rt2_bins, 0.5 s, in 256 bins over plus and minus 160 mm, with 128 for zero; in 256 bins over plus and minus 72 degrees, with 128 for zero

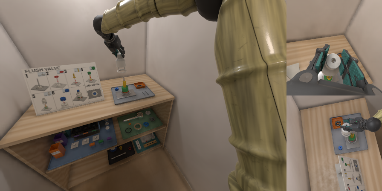R 903 103 329, 73 -19 -66, -25 -97 0, 39. Base. Camera 139 -7 451, 84 -7 -54, -8 -100 0

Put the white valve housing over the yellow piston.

0 48 130 119 128 128 140 186 128 128 128
